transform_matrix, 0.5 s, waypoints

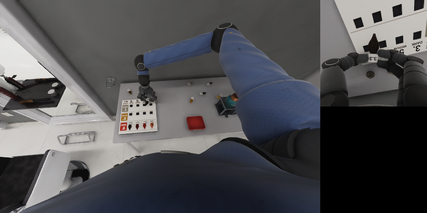R 658 13 895, 1 0 -100, 38 93 1, 20, tips 0 -23 158, 15 19 160, -15 19 160. Base. Head -9 59. Camera 125 -15 1661, 51 -8 -86, -15 -99 0
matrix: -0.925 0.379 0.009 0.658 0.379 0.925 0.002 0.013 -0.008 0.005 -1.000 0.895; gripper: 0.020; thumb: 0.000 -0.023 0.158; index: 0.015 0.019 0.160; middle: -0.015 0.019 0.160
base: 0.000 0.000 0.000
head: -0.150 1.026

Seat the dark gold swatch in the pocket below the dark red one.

matrix: -0.994 0.107 0.002 0.592 0.107 0.994 0.010 0.143 -0.001 0.010 -1.000 0.889; gripper: 0.005; thumb: 0.000 -0.020 0.157; index: 0.015 0.017 0.159; middle: -0.015 0.017 0.159
head: -0.148 1.024
